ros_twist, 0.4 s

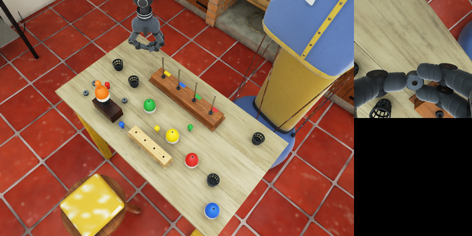R 571 -435 96, 1 0 -100, -83 56 -1, 10, tips 0 -19 158, 15 14 160, -15 14 160. Base. Camera 981 292 992, -30 -36 -88, -80 60 2

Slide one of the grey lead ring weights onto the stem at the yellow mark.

twist: {linear: {x: 0.018, y: 0.159, z: 0.149}, angular: {x: 0.00, y: 0.00, z: 0.00}}
gripper: {position: 0.000}
thumb: {thumb_x: 0.000, thumb_y: 0.000, thumb_z: 0.000}
index: {index_x: 0.000, index_y: 0.000, index_z: 0.000}
middle: {middle_x: 0.000, middle_y: 0.000, middle_z: 0.000}
cmd_vel: {linear: {x: 0.000, y: 0.000}, angular: {z: 0.000}}
